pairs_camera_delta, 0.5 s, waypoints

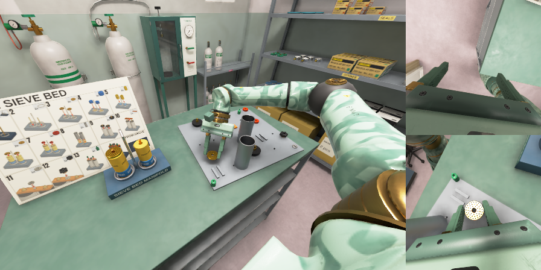R 36 68 550, -19 97 15, -93 -23 27, 42. L -514 207 107, 0 76 64, 83 -36 43, 110. Base. Head -34 40. Camera 459, 0 -76 -65

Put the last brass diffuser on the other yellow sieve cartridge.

R: position x=-58 y=-53 z=-55 rotation rx=-0.1 ry=+15.1 rz=+13.1 grip=-10 | L: position x=+0 y=+0 z=+0 | base forward=+0 left=+0 turn_left=+0.0 | head pan=+0.1 tilt=+0.0
